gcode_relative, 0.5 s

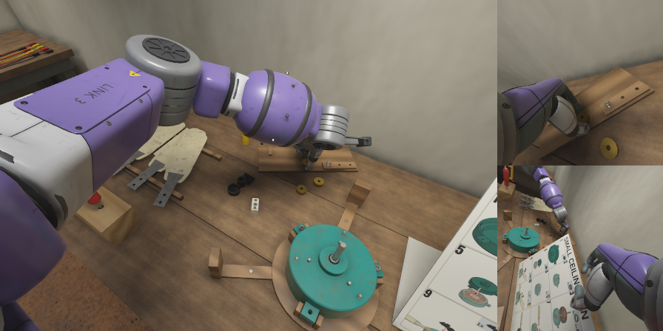R 462 -332 322, 0 0 -100, 61 79 0, 16, tips 17 25 106, 17 69 108, 6 44 74, -10 40 66. L 631 152 23, 1 1 -100, -84 -54 -1, 15, tips 15 -26 125, 15 -68 126, 6 -43 74, -10 -41 66. Base. Head 32 47. Camera 161 43 490, 58 36 -73, 53 -85 0

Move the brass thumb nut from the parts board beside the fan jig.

T1 G91 G1 X0.0 Y0.0 Z0.0 A0.0 B0.0 C0.0 S16.1
T2 G91 G1 X0.0 Y0.0 Z0.0 A0.0 B0.0 C0.0 S0.0
T2 M100 (thumb) 0.8 -13.4 -2.9
T2 M100 (index) 0.8 6.1 -2.6
T2 M100 (middle) 0.1 0.0 -4.7
T2 M100 (ring) 0.0 0.0 -4.3
